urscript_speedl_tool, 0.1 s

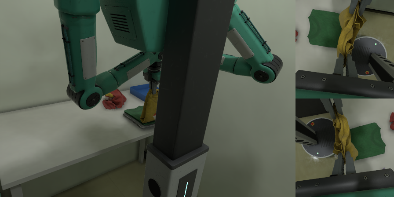R 148 372 1054, -44 88 -19, -57 -11 81, 6. L 58 369 986, 6 98 21, 63 13 -77, 7. Base. Camera 603, 3 38 92, 100 -9 0

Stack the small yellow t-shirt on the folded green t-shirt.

speedl(in_tool([-0.014, -0.001, 0.026, -0.14, -0.03, 0.01]), a=5) # right
rq_move(245) # right
speedl(in_tool([-0.009, 0.006, 0.028, 0.06, 0.00, 0.05]), a=5) # left
rq_move(237) # left
set_base([0.000, 0.000, 0.00])
